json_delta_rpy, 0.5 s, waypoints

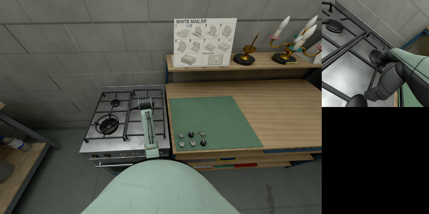R 636 98 955, -1 1 -100, 100 3 0, 79, tips 21 6 149, 32 105 150, 8 105 150, -13 51 67. Base. Head -1 50. Camera 110 -1 1641, 64 -1 -77, -2 -100 0

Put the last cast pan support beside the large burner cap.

{"arm": {"position": {"x": 1.2, "y": -1.9, "z": -4.8}, "rotation": {"roll": 0.4, "pitch": -1.6, "yaw": 0.0}, "grip": 0.56, "thumb": {"thumb_x": 2.8, "thumb_y": 46.0, "thumb_z": -8.1}, "index": {"index_x": -2.5, "index_y": -23.4, "index_z": -2.2}, "middle": {"middle_x": -0.4, "middle_y": -24.3, "middle_z": -5.4}, "ring": {"ring_x": 0.1, "ring_y": -0.8, "ring_z": 0.5}}}
